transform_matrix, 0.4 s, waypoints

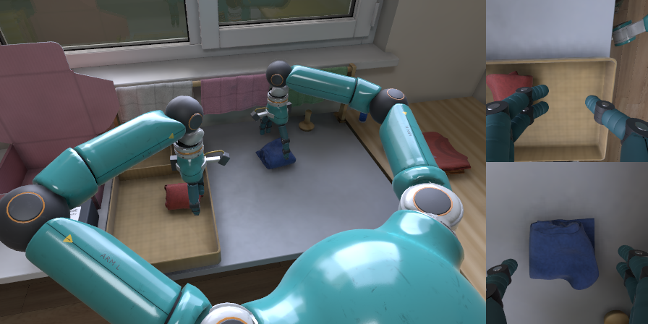R 606 -232 68, 0 -2 -100, 99 -13 0, 124, tips 0 -71 145, 12 70 147, -12 70 147. L 452 114 138, 0 0 -100, -90 43 0, 45, tips 0 31 146, 12 -30 147, -12 -30 147. Base. Camera -66 301 721, 64 -39 -65, -52 -85 0
right matrix: 0.134 0.991 0.000 0.606 0.991 -0.134 -0.018 -0.232 -0.018 0.002 -1.000 0.068; gripper: 0.124; thumb: 0.000 -0.071 0.145; index: 0.012 0.070 0.147; middle: -0.012 0.070 0.147
left matrix: -0.427 -0.904 -0.002 0.452 -0.904 0.427 0.002 0.114 -0.001 0.002 -1.000 0.138; gripper: 0.045; thumb: 0.000 0.031 0.146; index: 0.012 -0.030 0.147; middle: -0.012 -0.030 0.147
base: 0.000 0.000 0.000

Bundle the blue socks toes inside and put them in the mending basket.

right matrix: 0.185 0.983 -0.003 0.602 0.983 -0.185 -0.020 -0.231 -0.020 0.001 -1.000 0.014; thumb: 0.000 -0.069 0.146; index: 0.012 0.069 0.147
left thumb: 0.000 0.032 0.146; index: 0.012 -0.031 0.147; middle: -0.012 -0.031 0.147
